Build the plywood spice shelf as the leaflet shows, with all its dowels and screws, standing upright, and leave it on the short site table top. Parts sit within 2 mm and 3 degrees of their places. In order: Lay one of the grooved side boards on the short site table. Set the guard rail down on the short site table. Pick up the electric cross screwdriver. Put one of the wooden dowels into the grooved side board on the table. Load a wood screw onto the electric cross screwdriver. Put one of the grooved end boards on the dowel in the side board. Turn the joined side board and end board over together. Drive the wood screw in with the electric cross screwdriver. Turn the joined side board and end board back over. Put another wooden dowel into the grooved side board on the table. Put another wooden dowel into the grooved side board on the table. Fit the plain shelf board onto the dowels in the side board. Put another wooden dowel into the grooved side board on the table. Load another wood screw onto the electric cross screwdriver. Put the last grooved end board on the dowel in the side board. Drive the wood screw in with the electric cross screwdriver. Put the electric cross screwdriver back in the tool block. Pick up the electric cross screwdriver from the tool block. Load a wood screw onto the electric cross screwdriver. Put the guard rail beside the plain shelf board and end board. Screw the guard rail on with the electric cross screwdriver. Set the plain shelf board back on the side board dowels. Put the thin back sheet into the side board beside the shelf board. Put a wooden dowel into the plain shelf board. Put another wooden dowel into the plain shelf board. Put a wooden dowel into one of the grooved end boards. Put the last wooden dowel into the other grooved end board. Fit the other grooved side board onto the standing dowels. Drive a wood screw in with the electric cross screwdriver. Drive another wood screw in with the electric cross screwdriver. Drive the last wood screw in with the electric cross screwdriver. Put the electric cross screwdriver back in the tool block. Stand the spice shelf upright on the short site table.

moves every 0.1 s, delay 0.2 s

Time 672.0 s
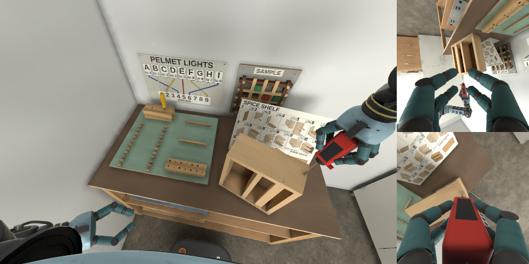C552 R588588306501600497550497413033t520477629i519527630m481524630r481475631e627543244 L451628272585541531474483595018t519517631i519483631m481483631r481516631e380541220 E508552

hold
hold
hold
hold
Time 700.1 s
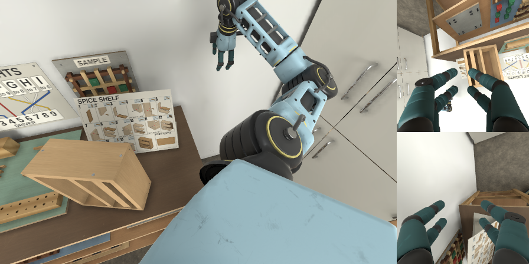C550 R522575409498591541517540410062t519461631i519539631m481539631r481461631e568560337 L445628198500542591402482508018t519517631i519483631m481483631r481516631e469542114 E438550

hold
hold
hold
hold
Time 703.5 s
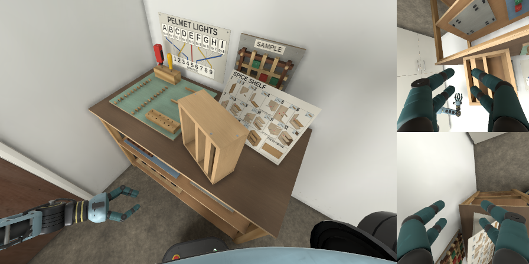C552 R653574324531591526439540431062t519461631i519539631m481539631r481461631e626559243 L445648292587540530473485595029t519523631i519477631m481477631r481522631e375565236 E490552

L545493548502497488500
L547490546501496487500
L548488544500495486500
L549485542499494485500e531525529
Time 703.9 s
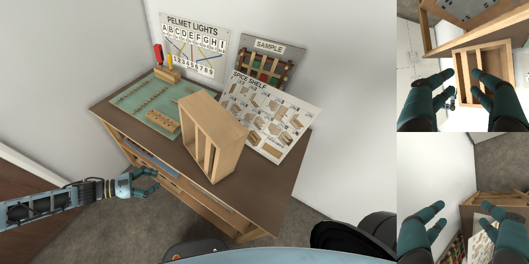C552 R654574324531591526439540431062t519461631i519539631m481539631r481461631e626559242 L460647311591528531471487595029t519523631i519477631m481477631r481522631e382575251 E490552

L549483540498494484500
L548483539498494485500
L546485536498494486500
L536489528498495490500
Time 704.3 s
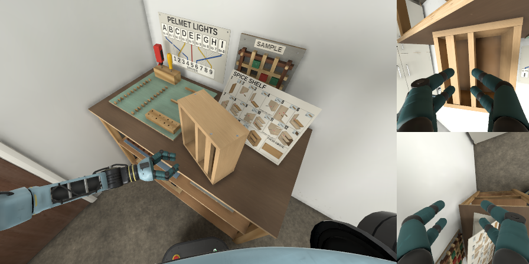C552 R654574324531591526439540431062t519461631i519539631m481539631r481461631e625559242 L478642326593511536465493593029t519523631i519477631m481477631r481522631e393584261 E490552

L525494518499497495500
L512498508
hold
hold
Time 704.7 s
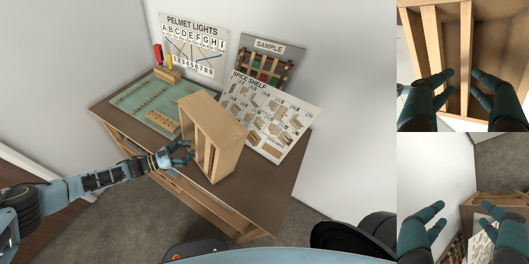C552 R653575324531591526439540431062t519461631i519539631m481539631r481461631e625559242 L491638337592500540460500592029t519523631i519477631m481477631r481522631e403590268 E490552

hold
L499500499
L501500500
L508500504
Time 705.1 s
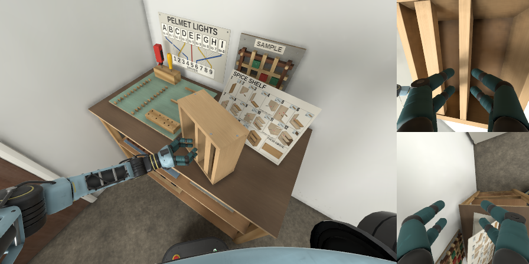C552 R653574324531591526439540431062t519461631i519539631m481539631r481461631e625559242 L493638338591500540460500591029t519523631i519477631m481477631r481522631e405591268 E490552

L515499508
L521499512
L524499514
L525499515
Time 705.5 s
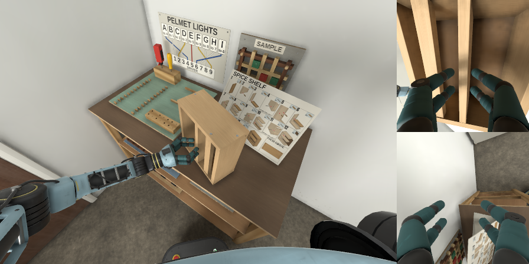C552 R653574324531591526439540431062t519461631i519539631m481539631r481461631e625559242 L494638339591500540460500591029t519523631i519477631m481477631r481522631e407592270 E490552

L523499514
L515499510
L507499505
hold
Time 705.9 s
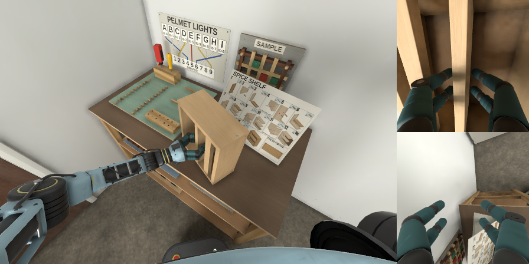C552 R653574324531591526439540431062t519461631i519539631m481539631r481461631e625559242 L504638345592500540460500592029t519523631i519477631m481477631r481522631e415593274 E490552

Lt500495500i500506500m500505500r500495500
hold
Lt500495500m500505500r500495500
Lt500495500i500506500m500505500r500495500
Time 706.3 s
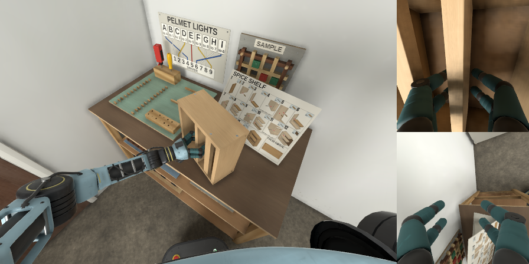C552 R653574324531591526439540431062t519461631i519539631m481539631r481461631e625559242 L506638347591500540460500591028t519522631i519478631m481478631r481522631e417593275 E490552

Lt500495500i500506500m500505500r500495500
Lt500495500i500503500m500505500r500495500
Lt500492497i500512495m500511496r500489496
Lt500477487i500535478m500533480r500467480
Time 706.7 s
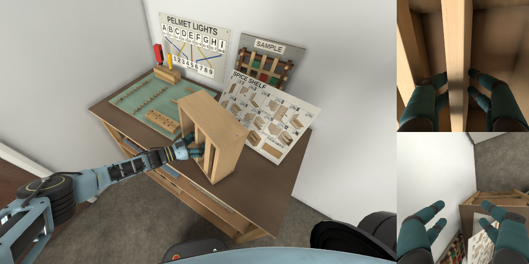C552 R653574324531591526439540431062t519461631i519539631m481539631r481461631e625559242 L506638347591500541459500591015t519516632i519484632m481484631r481516631e417593275 E490552

Lt500465475i500549456m500548458r500453458
Lt500463471i500551448m500550450r500451451
Lt500464473r500452452
hold
Lr500453453
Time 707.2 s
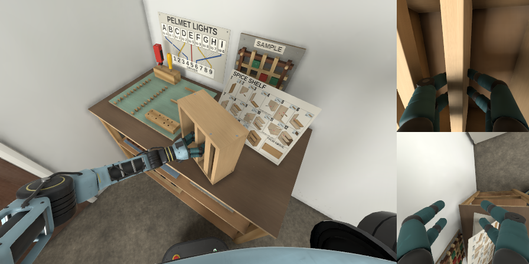C552 R653575324531591526439540431062t519461631i519539631m481539631r481461631e625559242 L506638347591500541459500591011t519513630i519486631m481486631r481513630e417593274 E490552

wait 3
L498497498
L498490498
L498467498e480483504
L499443498501500500500e470473504
L500432498504500501500
L501437496508501503500
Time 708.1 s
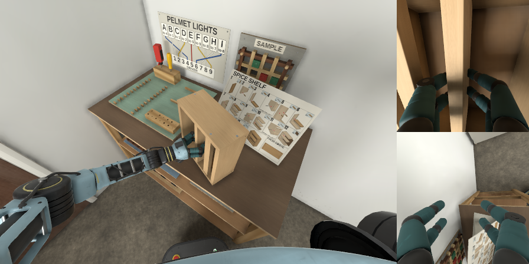C552 R653575324531591526439540431062t519461631i519539631m481539631r481461631e625559241 L505636346591501541459500591010t519512629i519486631m481486631r481513630e415592273 E490552

L501457496514501507500
L502472497519501510500
L503485499524501513500
L503489499528501516500
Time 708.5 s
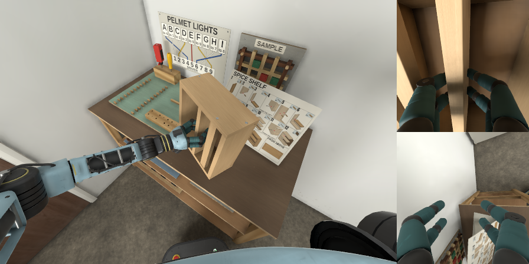C552 R653574323531591526439540431062t519461631i519539631m481539631r481461631e625560241 L506617346591504541459491591010t519512629i519485631m481486631r481513630e405583274 E490552

L503491497531501518500
L502491496532501519500
L502493496532500519500
L503494497532500518500
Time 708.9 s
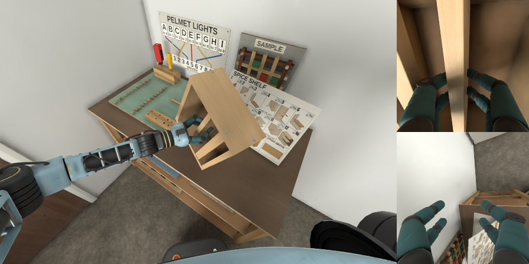C552 R653575323531591526439540431062t519461631i519539631m481539631r481461631e625559241 L507614346590509542466457584010t519512629i519485631m481486631r481512630e404582273 E490552

L503496497532500518500
L503497497532501519500
L503500496531501519500
L503506496531500519500
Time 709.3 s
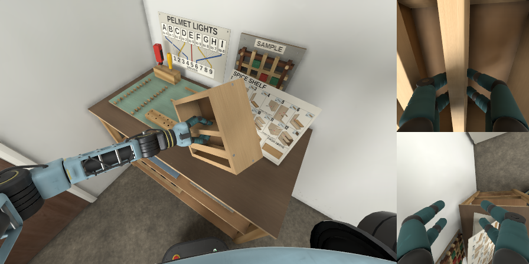C552 R653574323531591526439540431062t519461631i519539631m481539631r481461631e625559241 L508614346587515546481423560010t519511629i519485631m481485631r481512630e404584272 E490552

L502525496528500516500
L502544497524500514500
L501555497518500511500
L500551497514500508500
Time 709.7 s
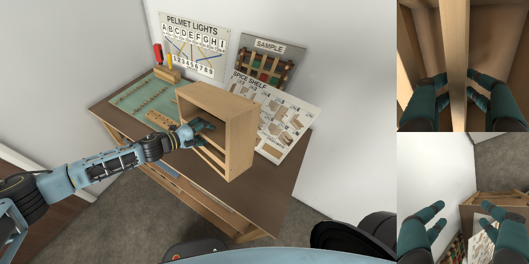C552 R653574323531591526439540431062t519461631i519539631m481539631r481461631e625559241 L510617346584518551503404529010t519512629i519485631m481485631r481512630e405588270 E490552

L499533496e520524486
L499514495e511512493
Le505504499
hold
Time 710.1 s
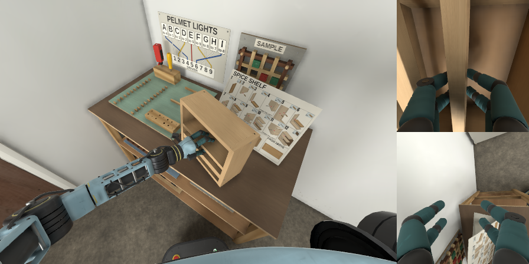C552 R653575323531591526439540431062t519461631i519539631m481539631r481461631e625559241 L510636346582519554515402511010t519511629i519485631m481485631r481511630e414601263 E490552

hold
L499496498501500499500
hold
hold
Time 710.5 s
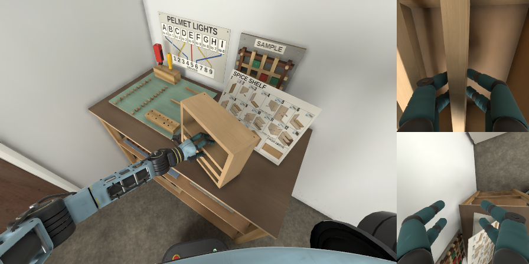C552 R653574323531591526439540431062t519461631i519539631m481539631r481461631e625559241 L510637346582519555515402510010t519511629i519485631m481485631r481511630e415602263 E490552

hold
hold
hold
hold
L499497498502500498500
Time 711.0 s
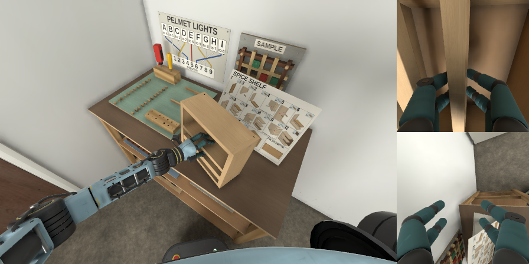C552 R653575323531591526439540431062t519461631i519539631m481539631r481461631e625559241 L510637346582519555515402510010t519511629i519485631m481485631r481511630e415602263 E490552

L499499498502500497500
L500503497503500495500
L499505497504500494500e516514491
L499507497504500494500e516513491
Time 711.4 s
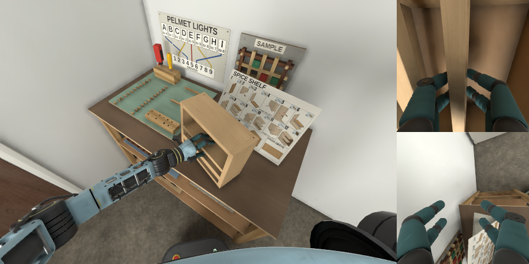C552 R653575323531591526439540431062t519461631i519539631m481539631r481461631e625559241 L510638346582517555515402510010t519511629i519485631m481485631r481511630e415603262 E490552

L499505497e513509494
L499504497502500497500e510506497
L499502498e508504499
L499502497e506503500
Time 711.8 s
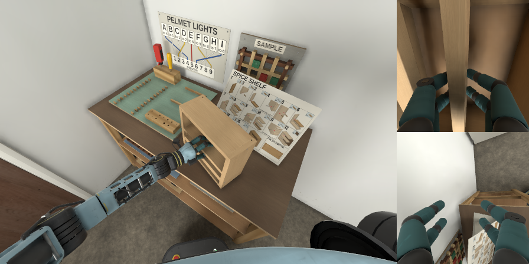C552 R653575323531591526439540431062t519461631i519539631m481539631r481461631e625559241 L510641346583511555509401506010t519511629i519485631m481485631r481511630e420607259 E490552

Le504502501
L499502498
hold
hold
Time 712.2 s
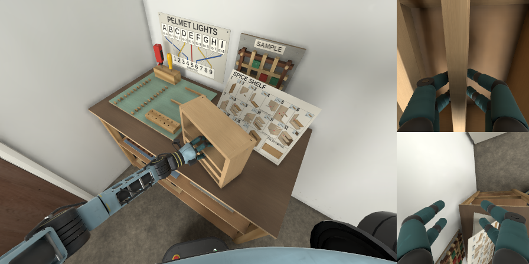C552 R653575324531591526439540431062t519461631i519539631m481539631r481461631e625559242 L510642346583510555508400505010t519512629i519485631m481485631r481512630e422608259 E490552

L499500498498500503500i500550449m500549451r500453452
L499502498495500506500t500472482i500544466m500543467r500459467
L499502498496500506500t500490495i500518492m500517492r500484492
Lt500501500i500499500m500499500r500501500
L499502498499500502500t500503500i500497500m500497500r500503500
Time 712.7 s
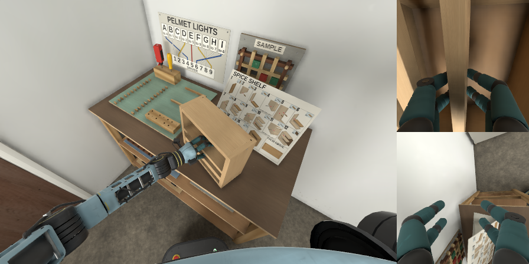C552 R653575324531591526439540431062t519461631i519539631m481539631r481461631e625559242 L511642347583513555511401507010t519512629i519485631m481485631r481512630e420606261 E490552

Lt500504500i500495500m500495500r500504500
Lt500507501i500493499m500494500r500507500
Lt500508501r500507500
Li500497500r500506501
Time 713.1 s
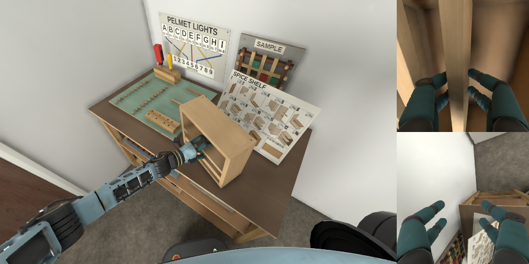C552 R653574324531591526439540431062t519461631i519539631m481539631r481461631e625559242 L511642346582517554514401509016t519516629i519483631m481483631r481516630e419605263 E490552

L497499498t500502501r500502501
L493499495
L486499490
L478500484
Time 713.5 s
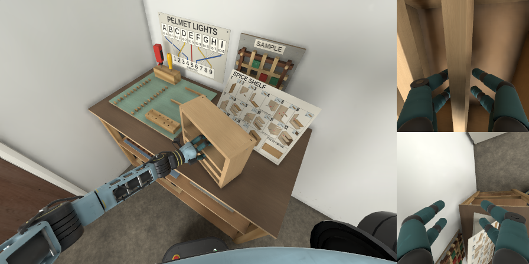C552 R653574324531591526439540431062t519461631i519539631m481539631r481461631e625559242 L510642346582517554514402510030t519524630i519477631m481478631r481523631e418605262 E490552

L471499478
L466499475
L465499474
L465500474
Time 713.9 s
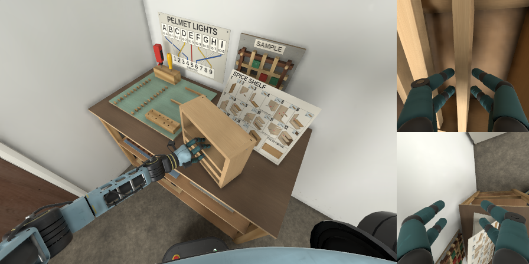C552 R653575324531591526439540431062t519461631i519539631m481539631r481461631e625559242 L504642342582518555515402510029t519523631i519477631m481477631r481523631e412604258 E490552

L464498475
L461495476e470488475
L457491477e469483475
L454488478e469479475
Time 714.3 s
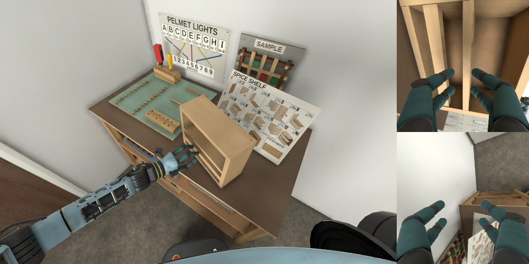C552 R653574324531591526439540431062t519461631i519539631m481539631r481461631e625559242 L494642334582518555515402510029t519523631i519477631m481477631r481522631e402603249 E490552

L454486480e471478475
L460487483e476480479
L469489487e483484484
L482493492e490490491
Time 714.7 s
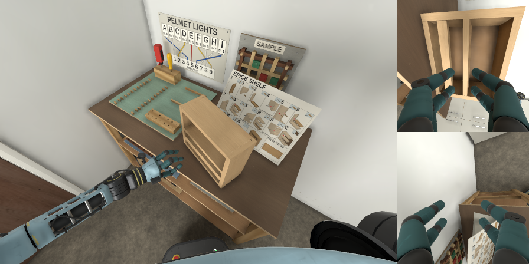C552 R653574324531591526439540431062t519461631i519539631m481539631r481461631e625559243 L477639326582518555515402510029t519523631i519477631m481477631r481522631e391596240 E490552

hold
hold
hold
L499500499
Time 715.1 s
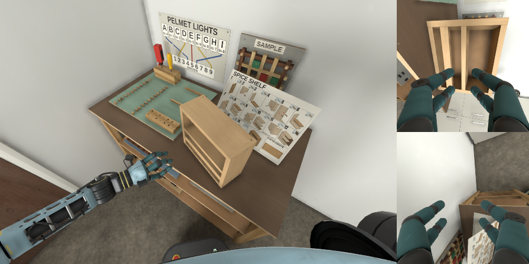C552 R653574324531591526439540431062t519461631i519539631m481539631r481461631e626559243 L470636323582518554515402510029t519523631i519477631m481477631r481522631e387592236 E490552

hold
hold
hold
hold
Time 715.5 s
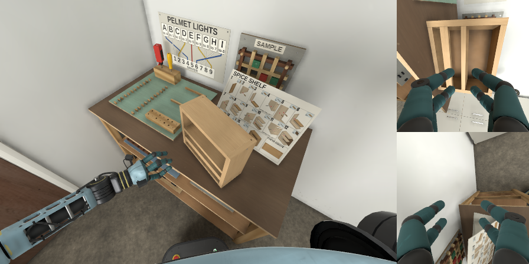C552 R653574324531591526439540431062t519461631i519539631m481539631r481461631e625559243 L469636322582517554515402510029t519523631i519477631m481477631r481522631e387592235 E490552

hold
hold
hold
hold
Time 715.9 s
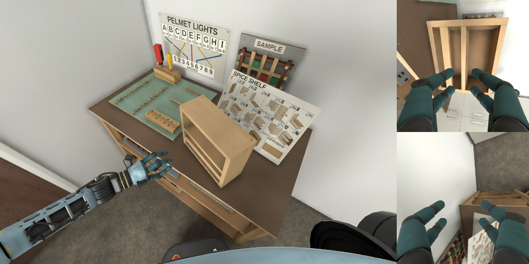C552 R653574324531591526439540431062t519461631i519539631m481539631r481461631e625559243 L469636323582517554514402510029t519523631i519477631m481477631r481522631e387592235 E490552

done
